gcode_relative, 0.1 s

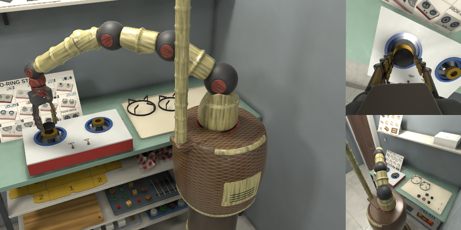R 514 636 156, -1 -1 -100, 42 -91 0, 62. Base. Camera -943 639 1079, 76 -34 -55, -40 -92 1

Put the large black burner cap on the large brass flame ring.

G91 G1 X0.2 Y0.1 Z-6.1 A0.1 B0.0 C-0.3 S52.2
